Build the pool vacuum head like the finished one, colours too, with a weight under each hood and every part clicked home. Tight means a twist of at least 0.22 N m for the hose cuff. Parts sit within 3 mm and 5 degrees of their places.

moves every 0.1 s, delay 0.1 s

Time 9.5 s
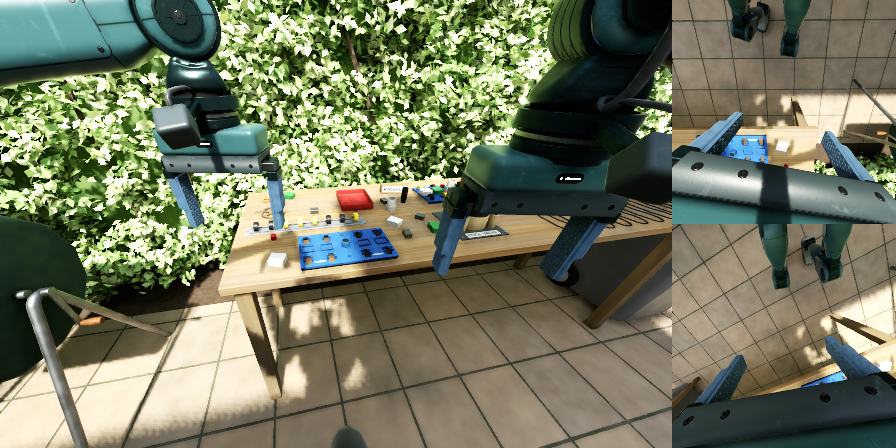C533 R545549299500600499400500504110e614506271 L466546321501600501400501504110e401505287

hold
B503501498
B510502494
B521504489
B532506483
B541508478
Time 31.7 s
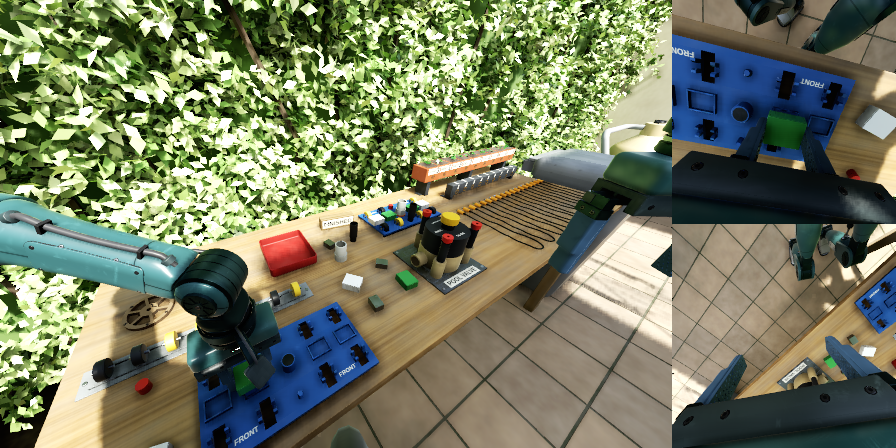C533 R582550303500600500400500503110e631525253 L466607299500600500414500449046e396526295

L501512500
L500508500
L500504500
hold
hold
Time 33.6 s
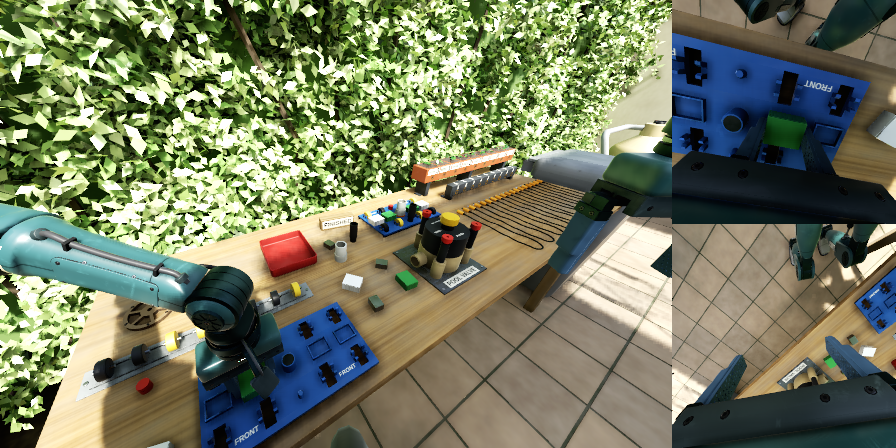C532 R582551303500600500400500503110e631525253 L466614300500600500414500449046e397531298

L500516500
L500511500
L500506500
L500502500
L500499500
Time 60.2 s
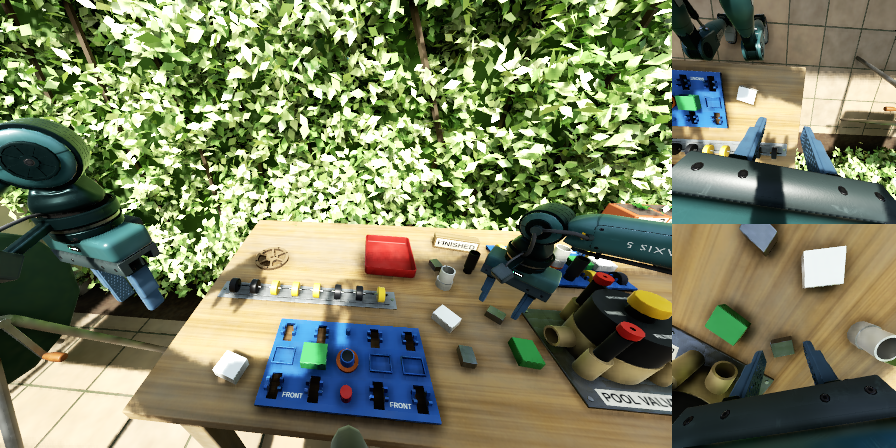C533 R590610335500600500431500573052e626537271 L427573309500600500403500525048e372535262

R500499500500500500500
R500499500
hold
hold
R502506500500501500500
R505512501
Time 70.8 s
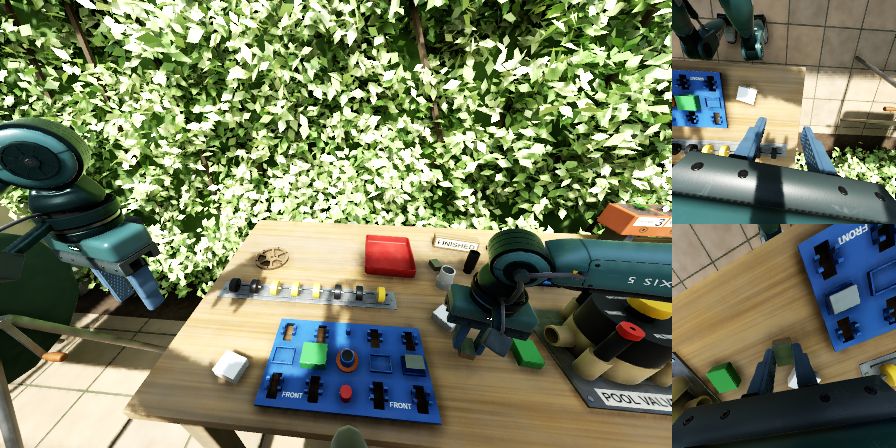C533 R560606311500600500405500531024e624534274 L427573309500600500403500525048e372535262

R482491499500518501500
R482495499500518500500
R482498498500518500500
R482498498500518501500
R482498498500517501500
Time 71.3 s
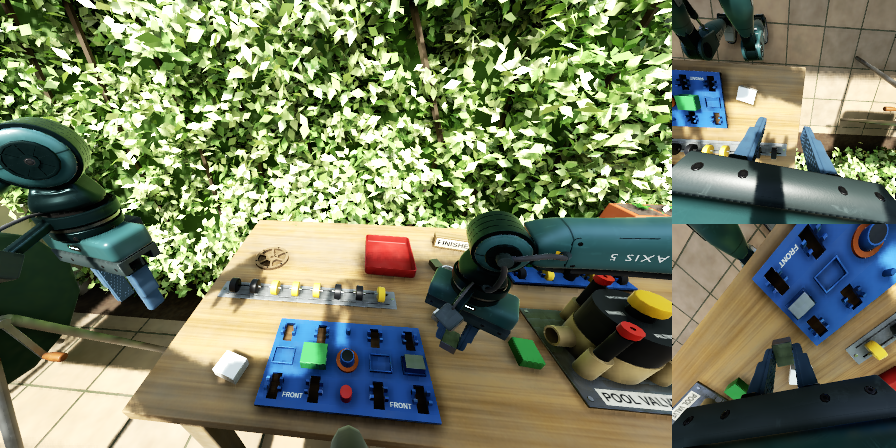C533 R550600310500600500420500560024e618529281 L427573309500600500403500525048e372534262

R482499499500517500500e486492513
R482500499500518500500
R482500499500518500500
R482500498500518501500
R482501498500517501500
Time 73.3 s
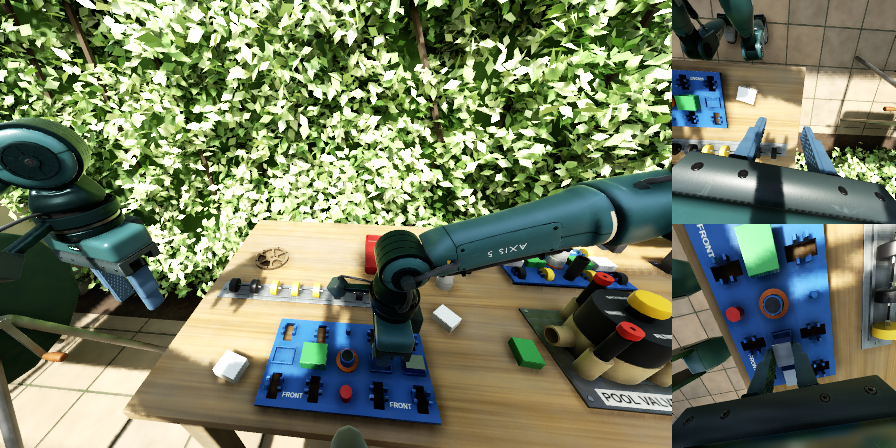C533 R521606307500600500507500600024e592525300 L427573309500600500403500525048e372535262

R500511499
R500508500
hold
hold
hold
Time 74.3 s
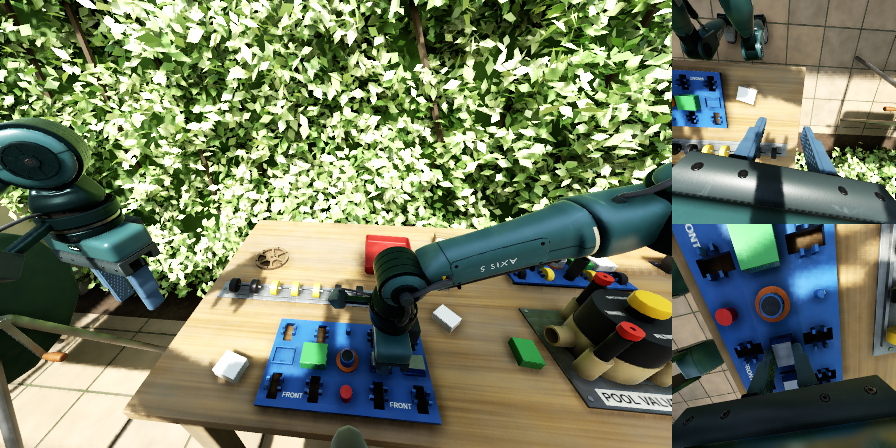C533 R522613306500600500507500600024e592529302 L427573309500600500403500525048e372535262

hold
R500501500500501500510 L494500500
R500500500500501500508 L487500501
R499495500 L475500501
R500489500 L465500502
R500485501 L459500502
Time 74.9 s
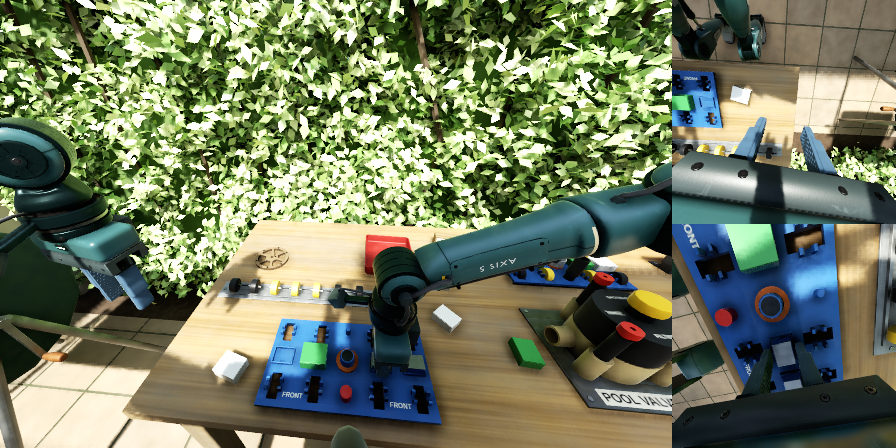C533 R522612306500600500507500600032e591529302 L421573310500600500403500525048e370537258

R502485503500499500520 L462500501
R508485511500498500500 L472500501
R516486521500498500500 L483500501
R523489530500497500500e517497489
R528492537500495500500e517499489 L499500500
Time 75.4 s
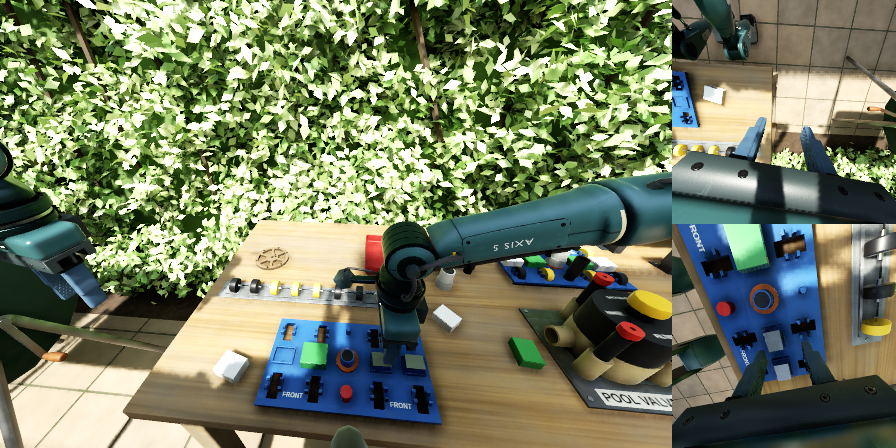C533 R525604311500600500505500600052e596526299 L405573310500600500403500525048e368543250

R531493540500495500500
R531494541500495500500
R531496541500495500500
R530498540500495499500
R531499541500495499500
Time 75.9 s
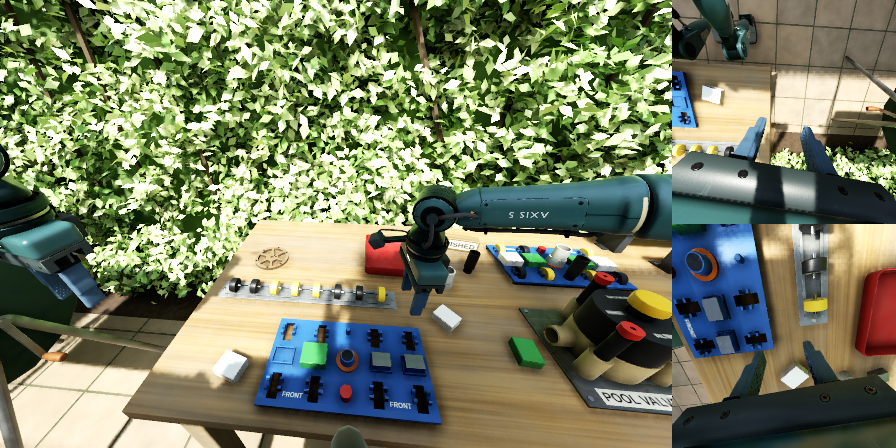C533 R541600333499600499496501600052e604528294 L404573310500600500403500525048e368543250

R531501541501495500500
R531503541501495500500
R530504541500495500500e491506508
R530503541500495499500
R530502540501496499500
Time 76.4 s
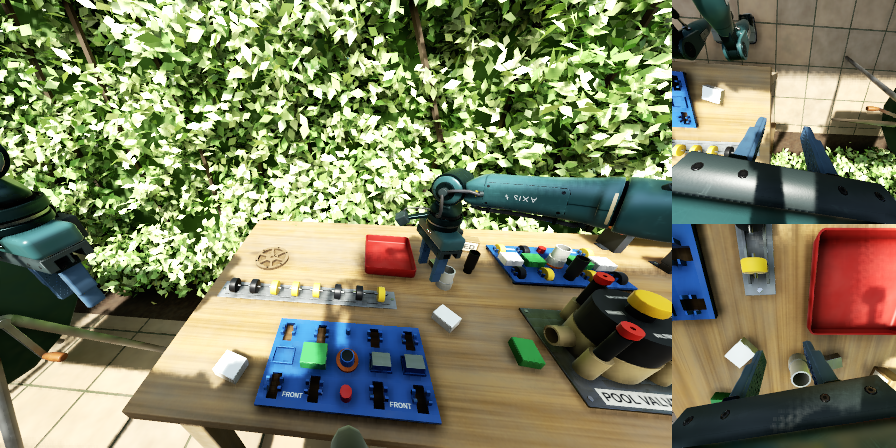C533 R558601356499600499487501599052e602532296 L404573310500600500403500525048e368543250

R528502538501496500500
R524503533501496500500
R516508523500497499500
R509513514500498499500
R503516506
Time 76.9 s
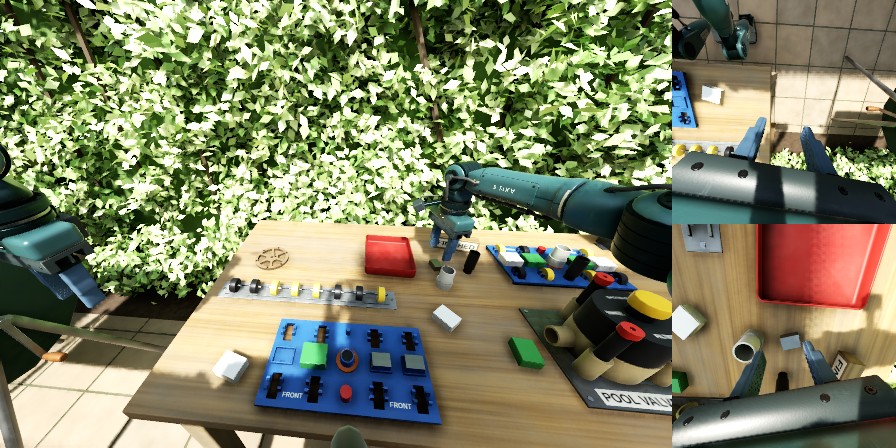C533 R571603375500600499480501598052e593539303 L404573310500600500403500525048e368543250

R501515502501500500500
R500509500
hold
hold
hold
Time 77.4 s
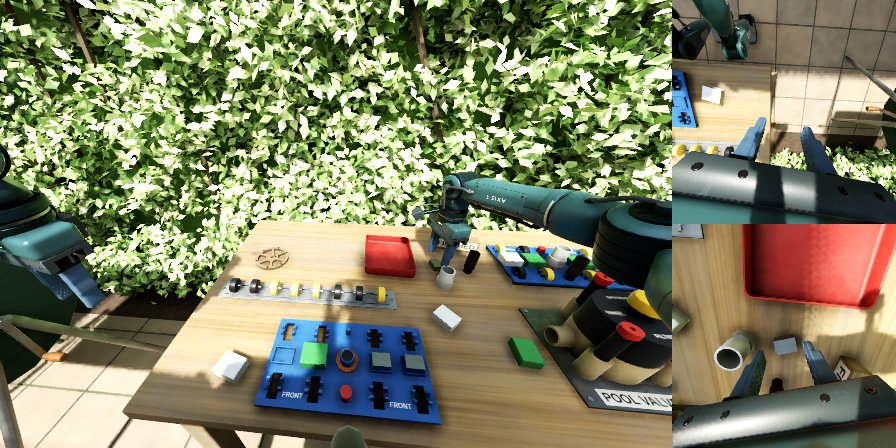C533 R572609376500600500479500598052e591542304 L404573310500600500403500525048e368543250

R501507501500501500500
R502513502500502500500
R501515502500502500500
R500512501
R500508500
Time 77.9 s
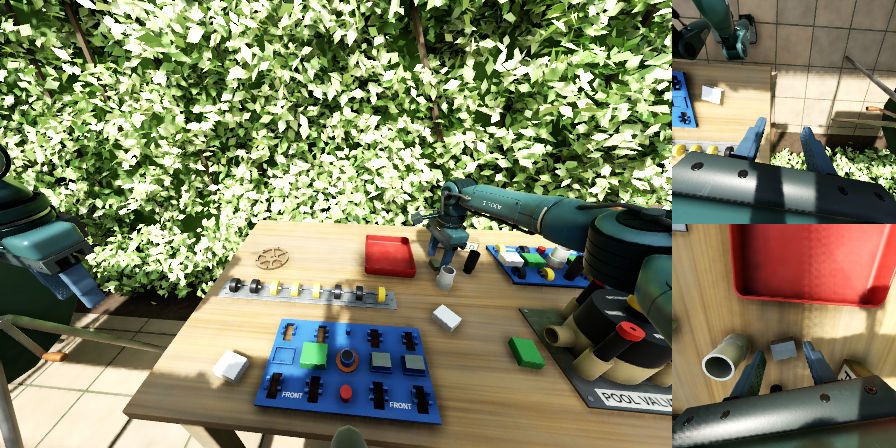C533 R573614377500600500482500598052e590545305 L404573310500600500403500525048e368543250

R500505500
hold
hold
R500500500500500500460
R500500500500500500460
R500500500500500500460
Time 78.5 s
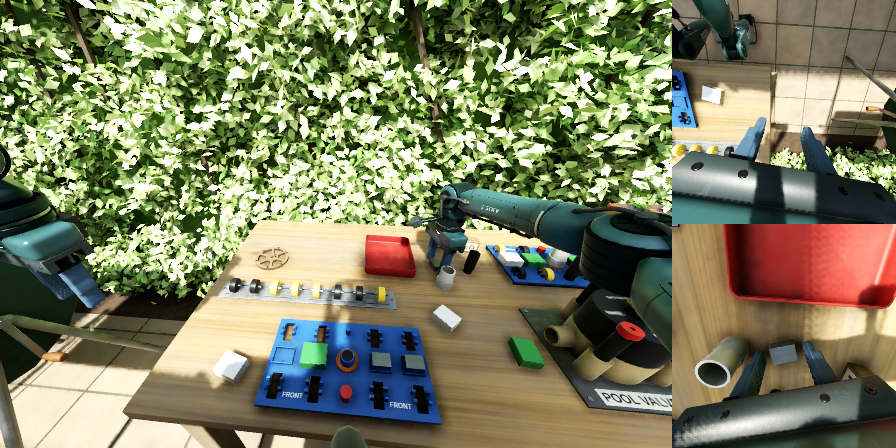C533 R573616377500600500482500598051e590546305 L404573310500600500403500525048e368543250

R500500500500500500460
R500500500500500500466
hold
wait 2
R500491500
R499482499
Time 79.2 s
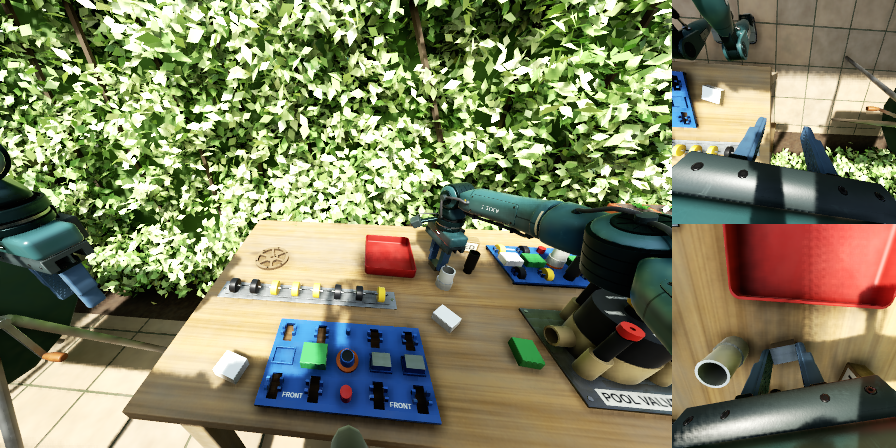C533 R573616377500600500482500598033e590546305 L404573310500600500403500525048e368543250

R495472497500498500500
R490468493500496500500
R479473486500492500500
R469482479500488500500
R461489474500485500500
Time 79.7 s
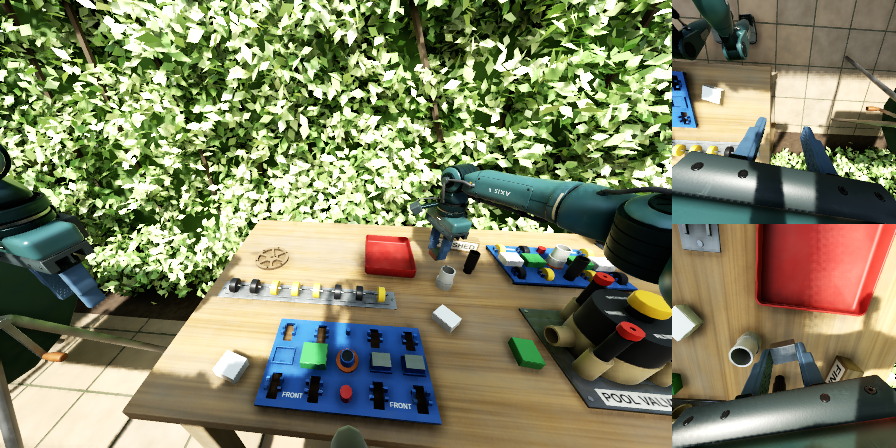C533 R568603373500600500475500597033e593538303 L404573310500600500403500525048e368543250

R458492472500484500500e503487496
R458494472500484500500e498488499
R457495472499484500500e495490500
R458497472499484501500
R457497472499483501500
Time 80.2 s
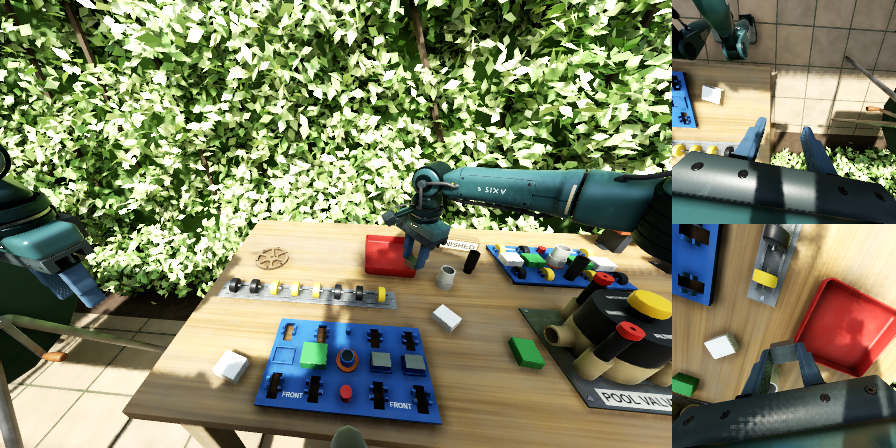C533 R546599358501600500448500585033e594532301 L404573310500600500403500525048e368543250

R458497472500484500500
R458498472500484500500
R458499472500484500500
R458500472500484500500
R458501472500484500500
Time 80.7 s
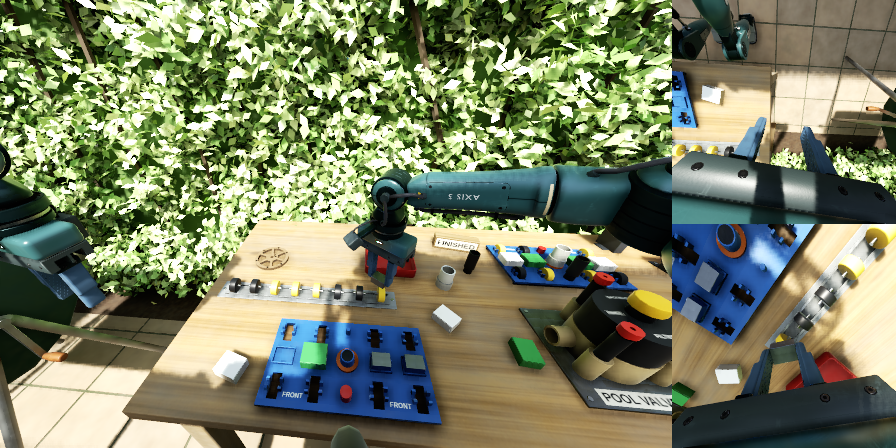C533 R523598342500600500424500565033e587529304 L404573310500600500403500525048e368543250

R458502472499484500500e474496507
R459503472499484500500
R458504471500483500500
R457504472500484501500
R457505472500484501500
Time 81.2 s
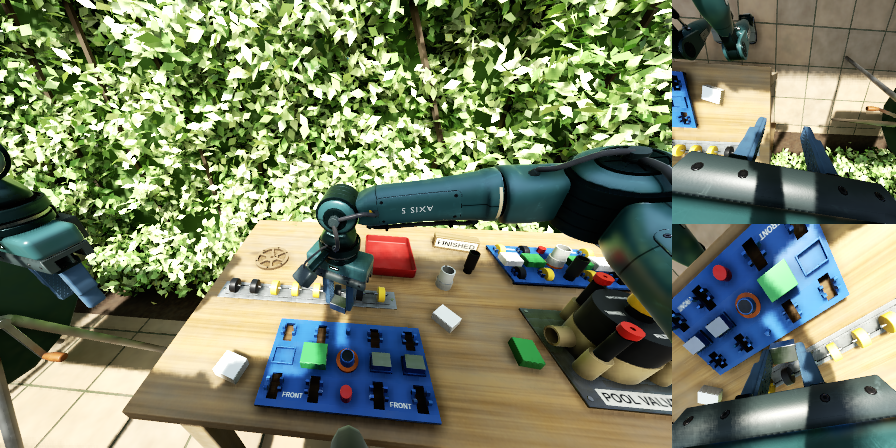C533 R500599326501600500408501539033e572529308 L404573310500600500403500525048e368543250

R458506472500484500500
R461508473500485500500
R470509479500488500500
R479509485500491501500
R488508492
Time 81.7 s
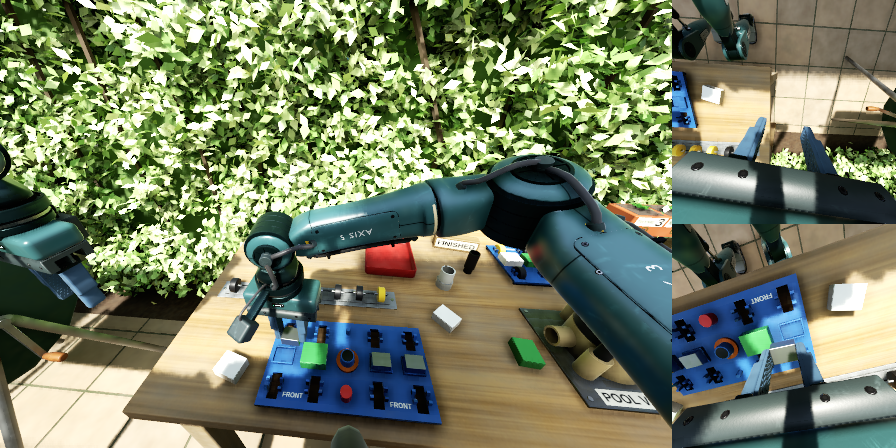C533 R479603311501600500401501511033e553532309 L404573310500600500403500525048e368543250

R496506498500499500500
R499503500
R500501500
hold
hold
R500506501
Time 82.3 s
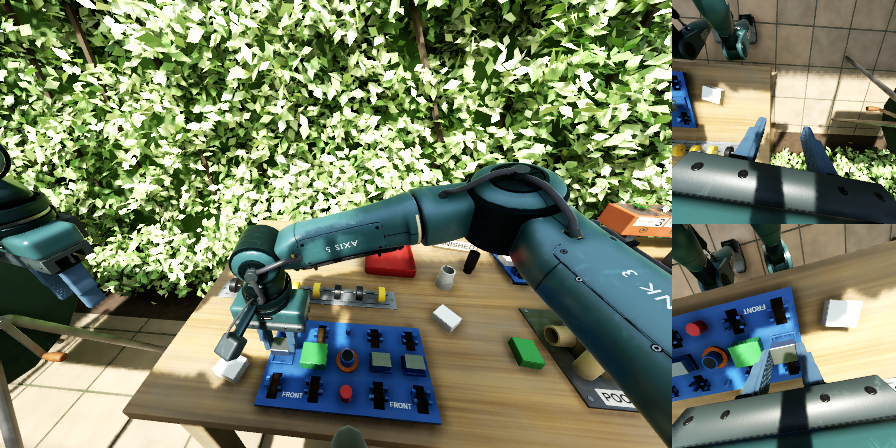C533 R476606309500600500400500507033e549533309 L404573310500600500403500525048e368543250

R500512501
R500511501
R500507500
hold
R500501500
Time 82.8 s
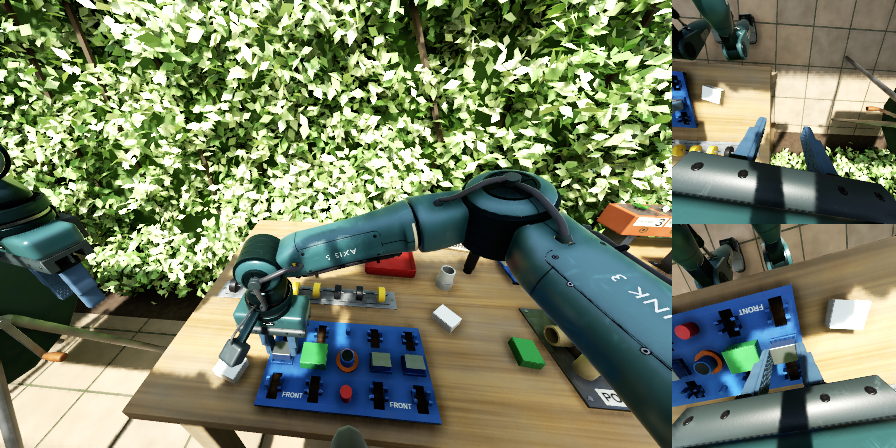C533 R476610310500600500400500507033e549536310 L404573310500600500403500525048e368543250

hold
hold
R500503500
R500505500
R500505500
R500503500
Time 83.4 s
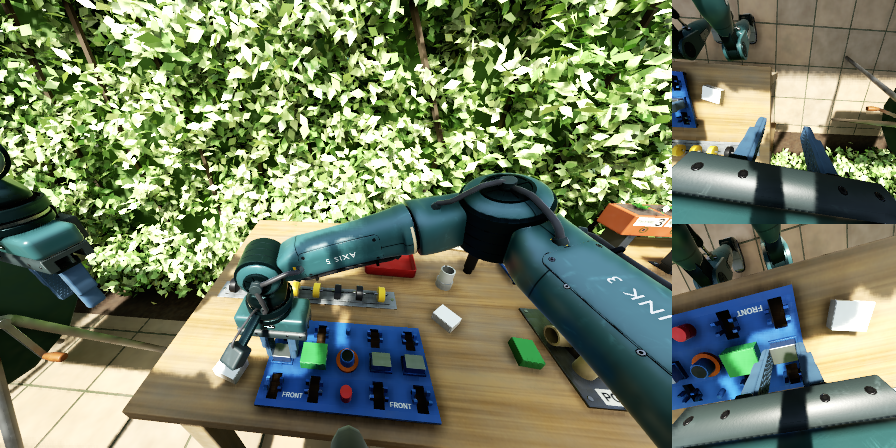C533 R476612310500600500400500507033e549537310 L404573310500600500403500525048e368543250

hold
hold
R500500500
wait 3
R500500500500500500510
R500500500500500500508
hold
hold
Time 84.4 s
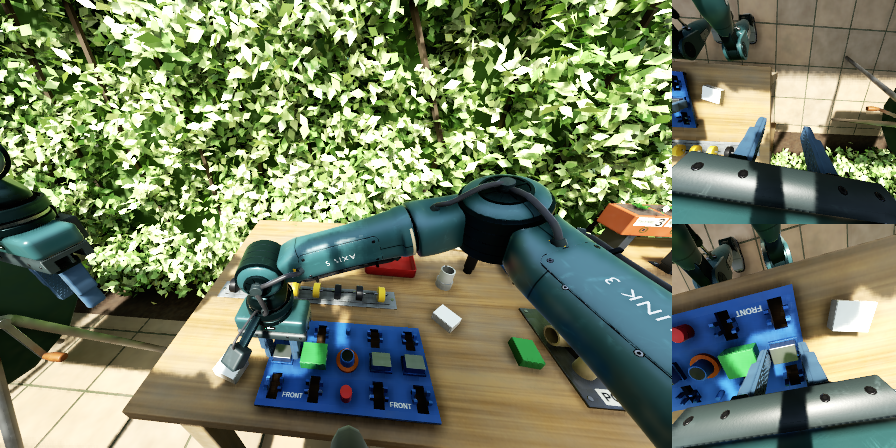C533 R476613310500600500400500507041e549537310 L404573310500600500403500525048e368543250

R500498500
R500494500
R500489500
R501486500
R505485501500501500524
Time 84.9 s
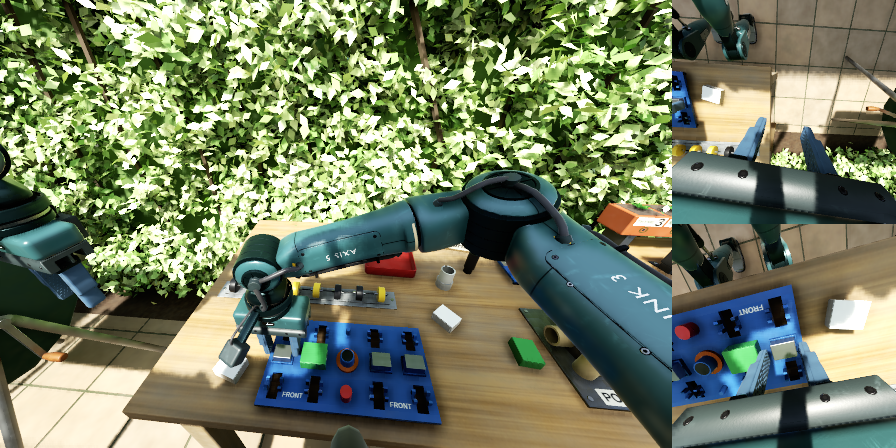C533 R476609310500600500400500507041e549536310 L404573310500600500403500525048e368543250

R514486503500504500500
R524489506500507500500
R536490509500510500500
R543492511500512500500
R547493512499514500500
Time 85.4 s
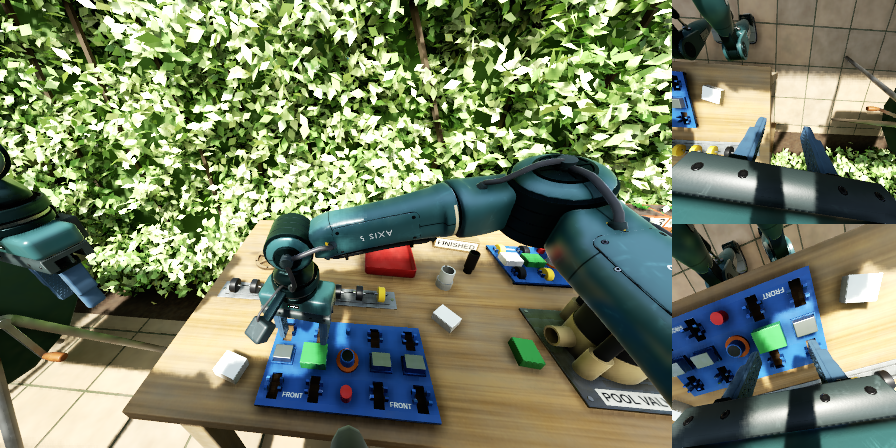C533 R489603313500600501402500519065e560531310 L404573310500600500403500525048e368543250

R547495511499514500500
R548496511500513500500e542495489
R548497512500513499500e542494486
R547498512500514500500e540497484
R547500511500514500500
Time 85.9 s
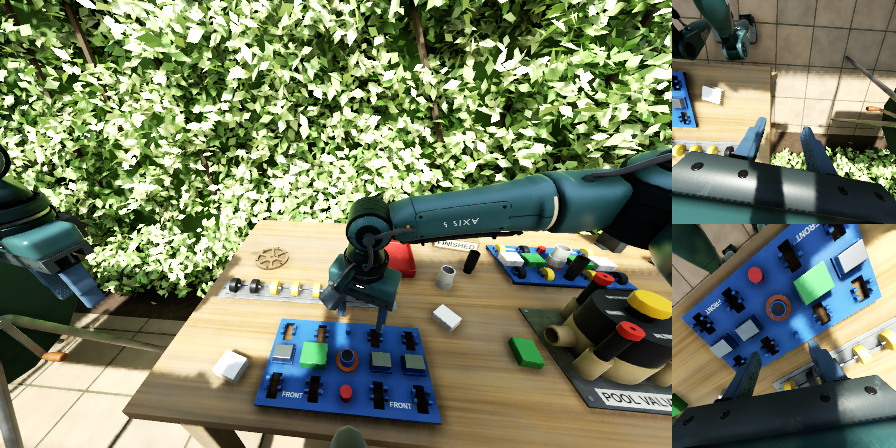C533 R515600320500600500410500544065e585528304 L404573310500600500403500525048e368543250

R547501511500513499500
R548503512500513499500
R548504512500513500500
R547506511499514500500
R548507511499514499500e526504479
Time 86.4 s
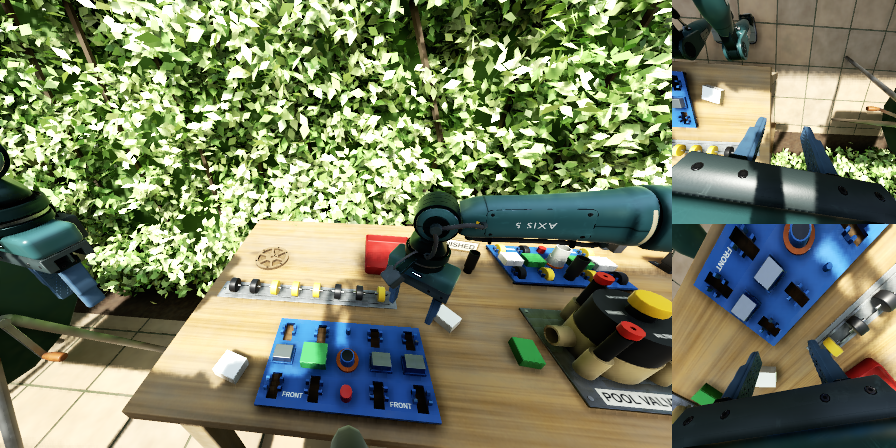C533 R541601326499600500425499566065e605530294 L404573310500600500403500525048e368543250

R545508511500513499500e522503480
R540512510501511500500 L499500500
R531515508500509500500
R518515505
R508511502500502499500
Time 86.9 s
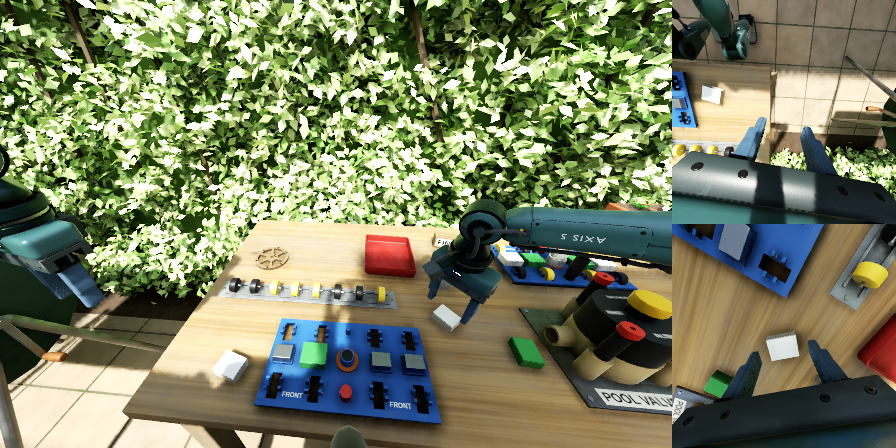C533 R561608332499600499440500580065e617534284 L404573310500600500403500525048e368543250

R503505501
R500502500
hold
hold
R500504499
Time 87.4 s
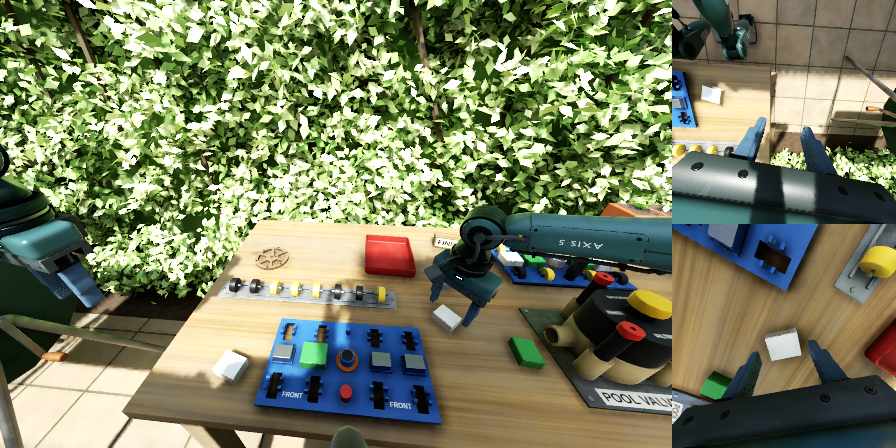C533 R562610332500600500441500580065e617535284 L404573310500600500403500525048e368543250

R500509499501501500500
R500515500
R500517501
R500512500
R500506500
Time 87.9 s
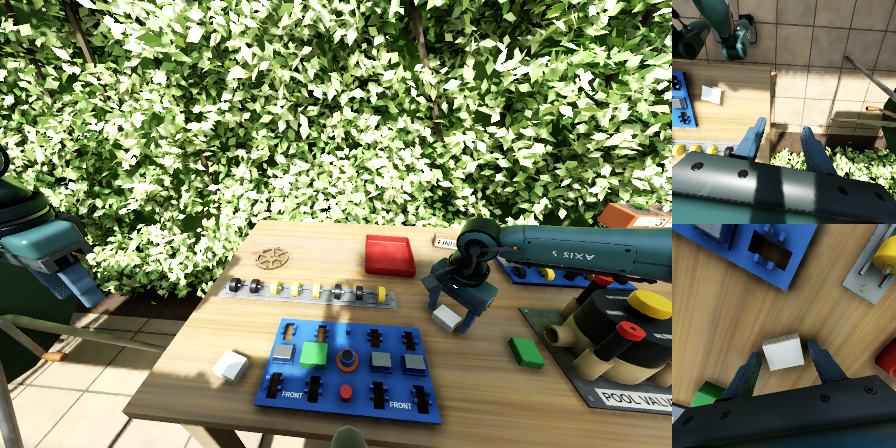C533 R562616332500600500441500581065e617538284 L404573310500600500403500525048e368543250

hold
hold
R500500500500500500460
R500500500500500500460
R500500500500500500460
R500500500500500500460
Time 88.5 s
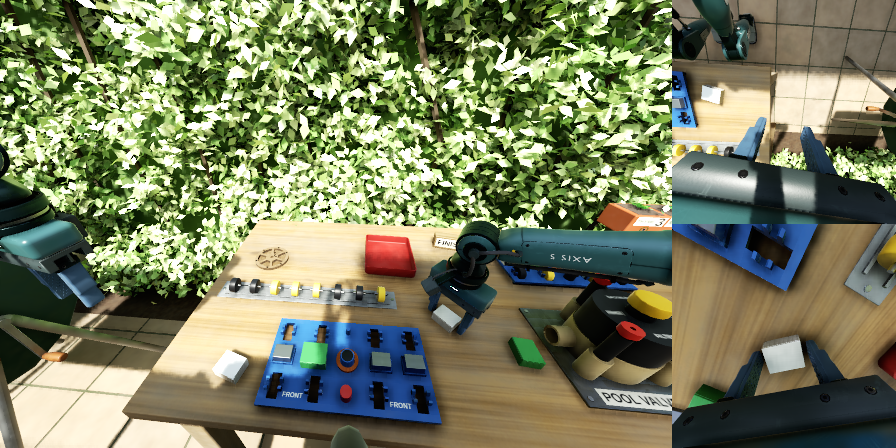C533 R562617332500600501441500581056e617539285 L404573310500600500403500525048e368543250

R500500500500500500460
R500500500500500500490
R500500500500500500490
R500500500500500500490
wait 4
R499493499
R498485498500498500500
R495475496500495500500
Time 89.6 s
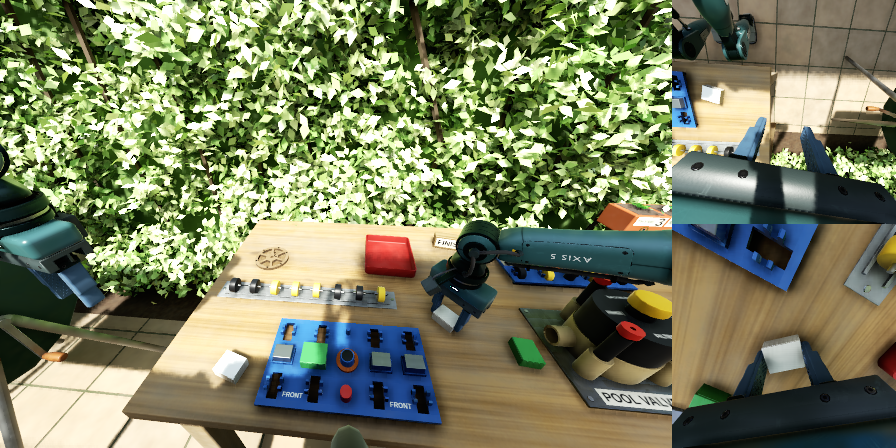C533 R562616332500600501441500581046e617538284 L404573310500600500403500525048e368543250

R492469493499492500500e501485496
R488473488499488500500e500485497
R484482484500486500500
R483489483500484500500
R483494483500483500500
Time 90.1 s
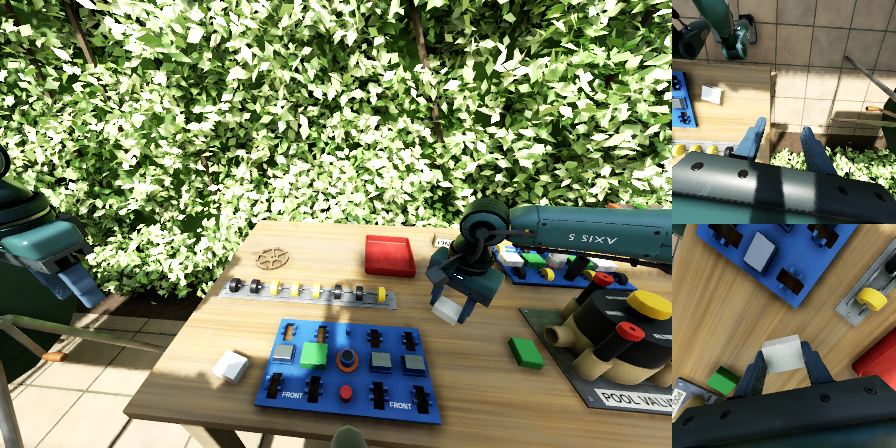C533 R557603326500600500428500569046e617532283 L404573310500600500403500525048e368543250

R483498483499483500500
R482500483499484500500
R482501483500484500500
R483501483500484500500
R483502483500483500500
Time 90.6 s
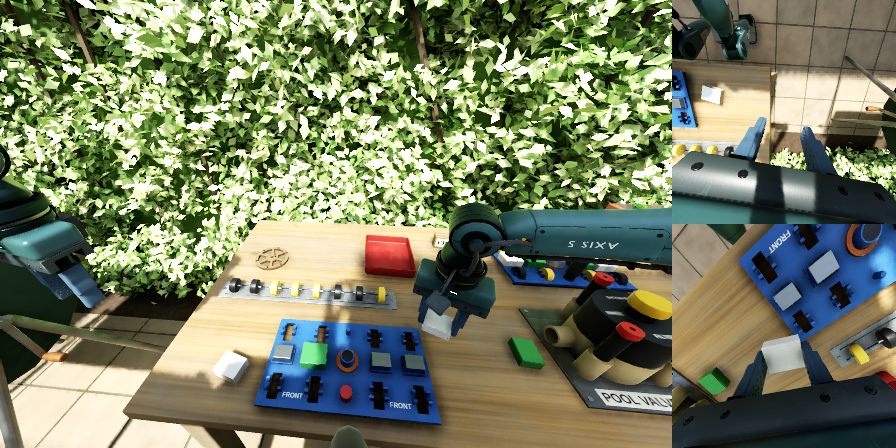C533 R547602316500600500409500541046e614531286 L404573310500600500403500525048e368543250

R482504483500483500500e492497508
R483507484500484501500e491498508
R484509485499485500500
R488509488499489500500
R492506492500493500500
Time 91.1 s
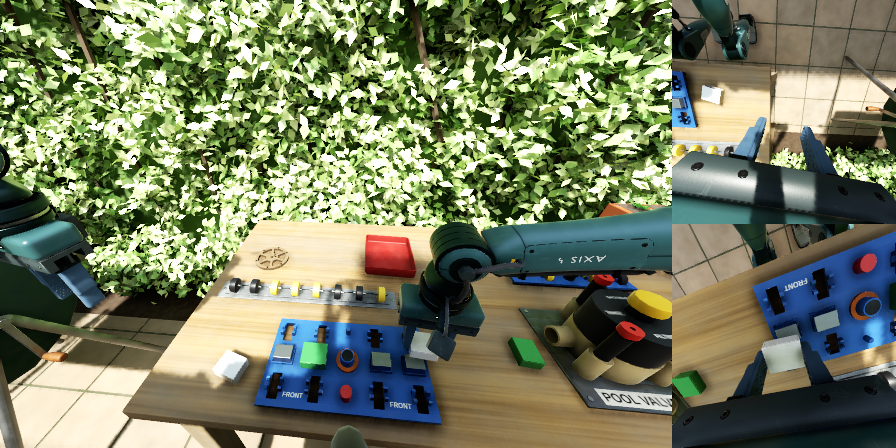C533 R539605308500600500401500514046e610531290 L404573310500600500403500525048e368543250

R496504496
R499504499500499500500
hold
hold
hold
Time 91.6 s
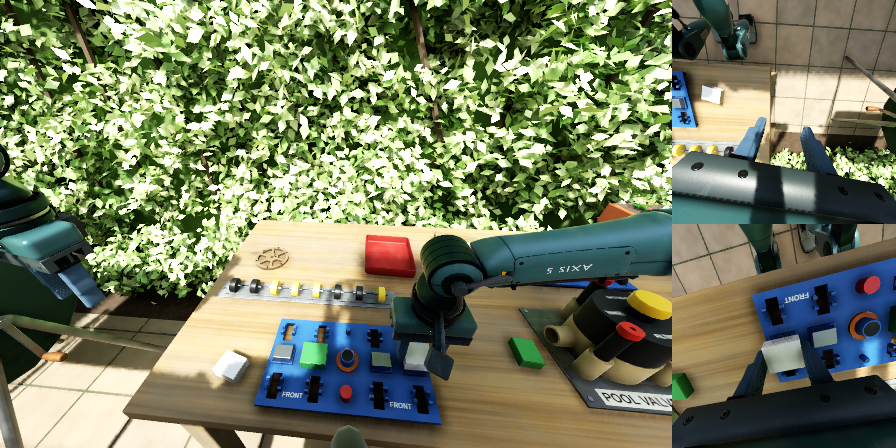C533 R537607305500600500400500507046e608532292 L404573310500600500403500525048e368543250

R500506500
R500512500
R499512499
R500508499
R500504500
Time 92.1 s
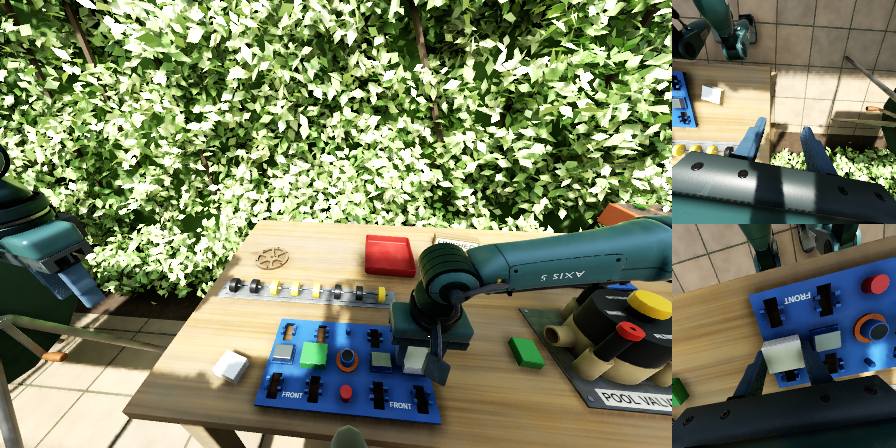C533 R536611305500600500400500507046e608534293 L404573310500600500403500525048e368543250

hold
hold
hold
R500502500
R500504500
hold
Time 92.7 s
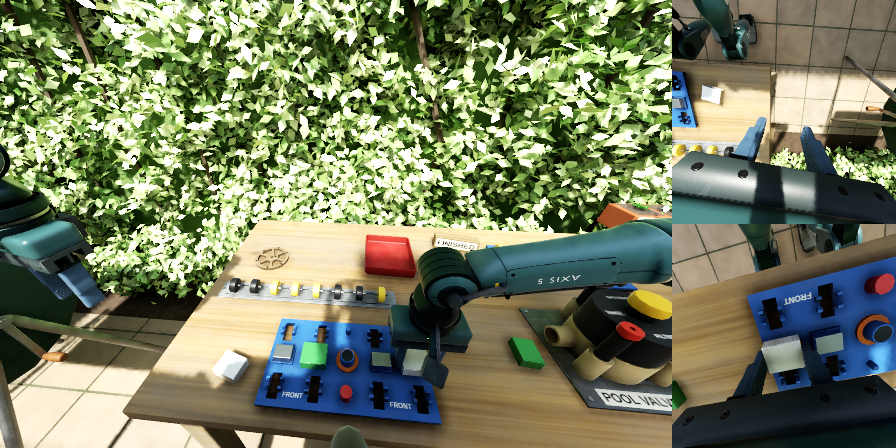C533 R536612305500600500400500507046e607535293 L404573310500600500403500525048e368543250

R500501500
hold
hold
R500502500
R500504500
R500507500
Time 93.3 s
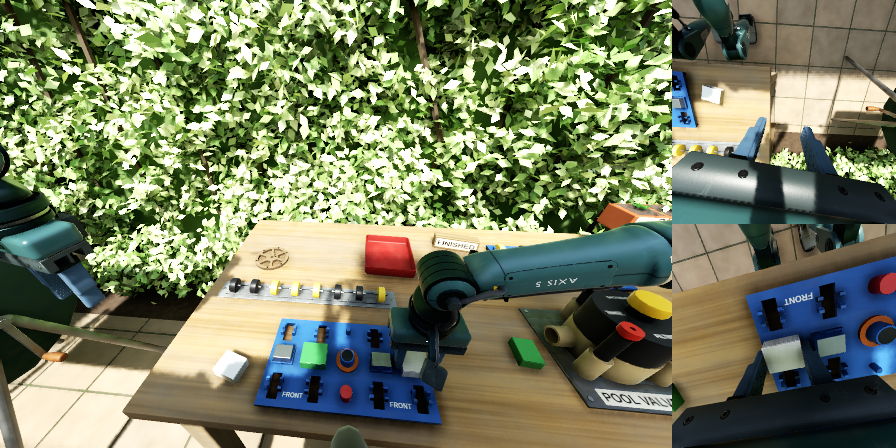C533 R536613305500600500400500507046e607535293 L404573310500600500403500525048e368543250

R500510500
R500513500
R500515500
R501516500
R501515500
R501511500
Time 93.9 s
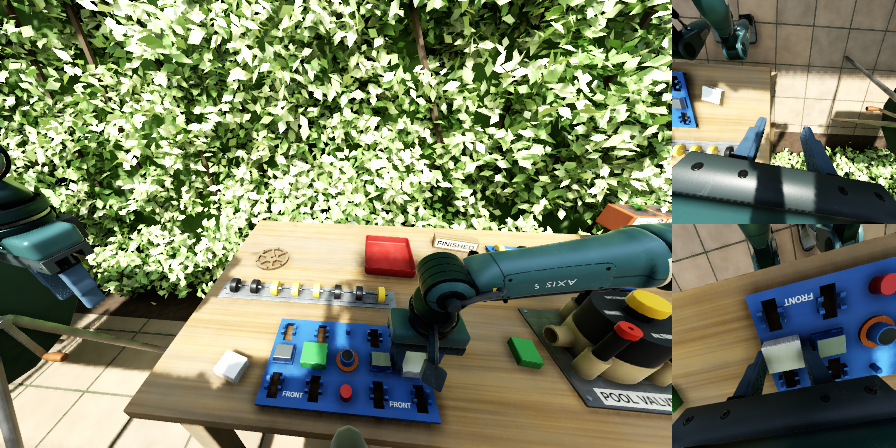C532 R536614306500600500400500507046e608536294 L404573310500600501403500525048e368543250

R500506500
R500502500
R500498500
hold
hold
L502502500500502500500
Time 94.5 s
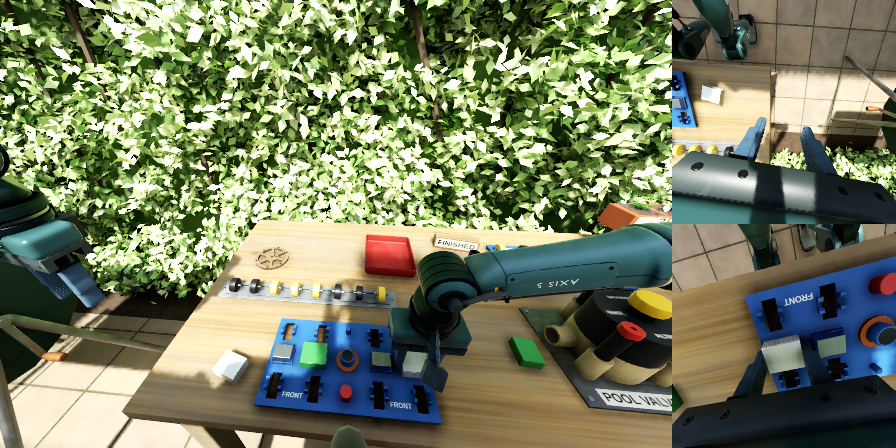C533 R536613305500600500400500507046e608536293 L404573310500600500403500525048e368543250

R500499500500500500510 L505505500500505500507
R500500500500500500507 L510508499500509500500
R500499500 L514510498500513500500
R500493500 L516513498499516500500
R500486500 L517513498500517500500
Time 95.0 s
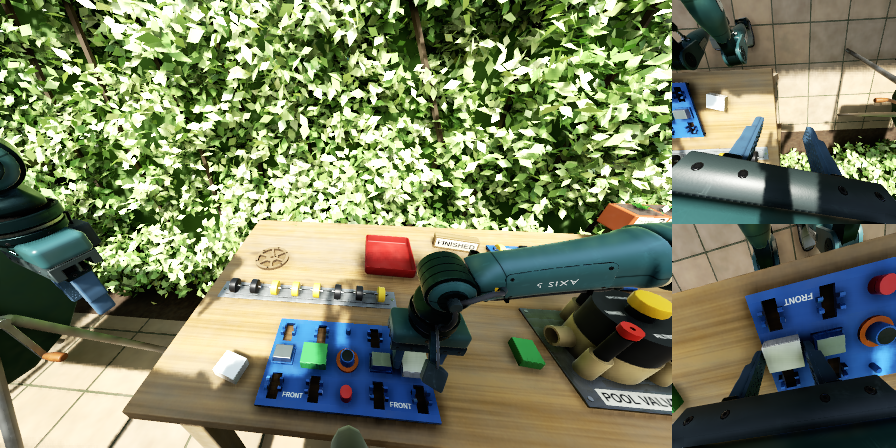C533 R536613305500600500400500507053e608536293 L408576310500600500407500537055e368543251

R502484499 L518514498500518499500
R505485499e503490494 L517514498500518499500
R515486499 L517514498500518500500
R526486498 L517513498500517500500
R537482498 L518513498500517500500
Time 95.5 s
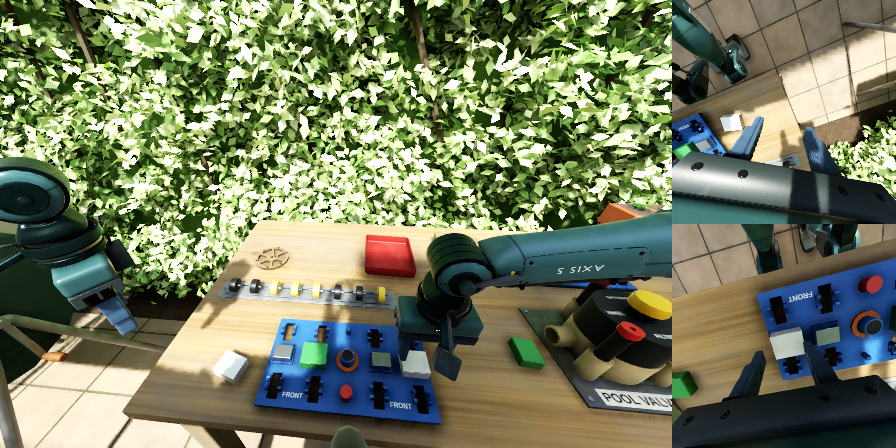C533 R540605305500600500400500507053e611531289 L418583309500600500425500566055e369542254

R544476498 L518513498500518499500
R544470498 L518513498500517499500
R541467497 L517513498500517500500
R541465497e519501460 L517514499500518500500
R541465498e515501463 L517513499500517500500
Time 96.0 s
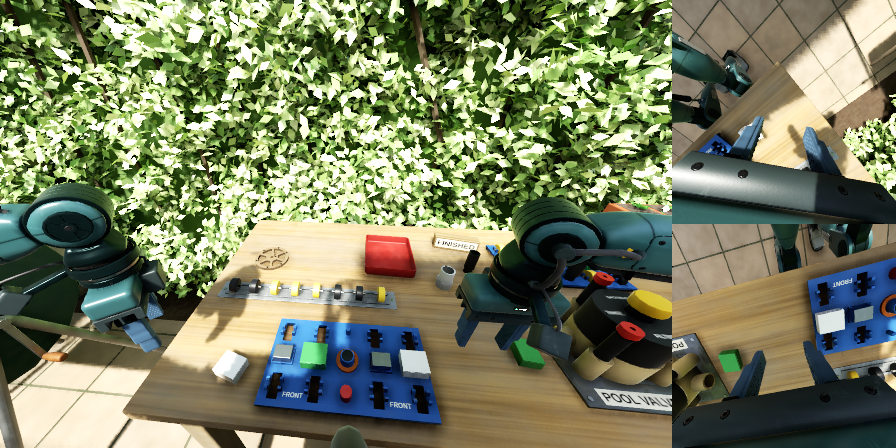C533 R561591304499600501400499507053e628532267 L427590308500600500451500587055e370541260

R540465498 L518513498500517500500e505495514
R536469498 L518513498500517499500e506495514
R526478499499500500500 L517513498500517499500
R514487499 L517514498500517500500
R505494500 L517514498500518500500
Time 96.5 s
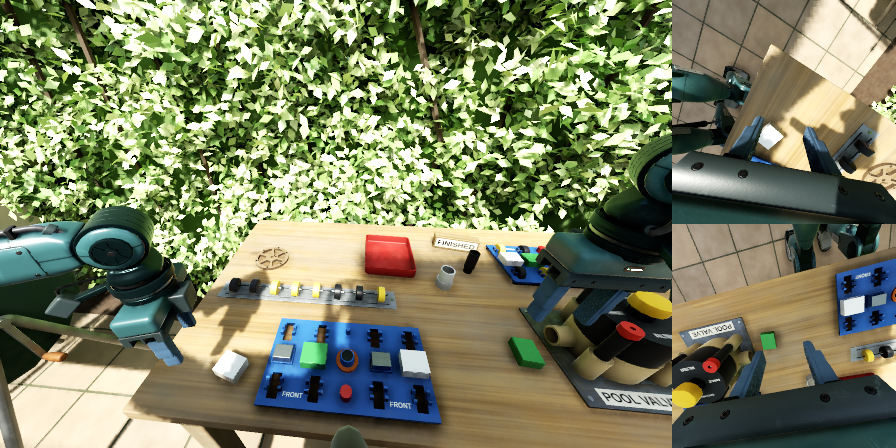C533 R581574303499600500400499507053e634534251 L437598307500600500482500598055e373539268

L517513498500518499500
L517513499500517499500
L517513498500517500500
L517513498500516500500
L515511498500514500500
